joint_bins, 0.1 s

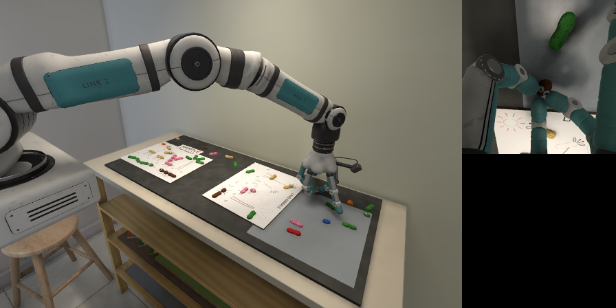R joints 33 70 45 -1 63 -159, 677 -405 28, 2 -3 -100, -59 80 -4, 12, tips 0 -15 133, 103 -34 137, 9 12 133, -7 10 132, -105 -34 135. Torso joints 669. Base. Camera -5 -543 453, 74 52 -43, 58 -81 3

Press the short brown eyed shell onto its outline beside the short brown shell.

125 114 152 125 117 146 15 128 128 128 128 128 128 128 128 128 128 128 128 128 128 128 128 128 128 128
